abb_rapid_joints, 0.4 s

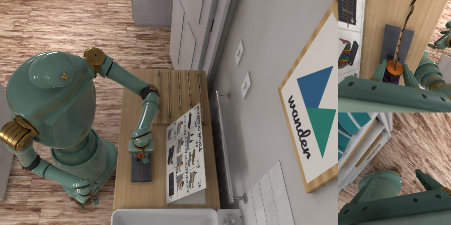R joints -4 5 -8 107 39 -112 45, 320 -221 610, 0 0 -100, 0 -100 0, 110. L joints 78 14 -66 91 121 -136 65, 493 35 908, -3 -2 -100, -83 -56 4, 43. Torso joints 270. Base. Camera 842 -410 2200, -24 48 -85, 85 52 5
T_ROB_R: MoveAbsJ [-4.2,4.8,-7.9,106.7,38.8,-111.5,45.3], vmax, fine, tool0;
T_ROB_R: g_MoveTo 110.0;
T_ROB_L: MoveAbsJ [77.8,13.8,-65.9,91.5,120.7,-136.2,65.4], vmax, fine, tool0;
T_ROB_L: g_MoveTo 42.6;
Set_torso [269.8];
Set_base [0.0,0.0,0.0];

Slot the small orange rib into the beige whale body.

T_ROB_R: MoveAbsJ [-4.2,4.8,-7.9,106.7,38.8,-111.6,45.3], vmax, fine, tool0;
T_ROB_L: MoveAbsJ [75.1,13.5,-65.2,91.0,117.3,-135.4,63.6], vmax, fine, tool0;
T_ROB_L: g_MoveTo 34.8;
Set_base [0.0,0.2,0.0];
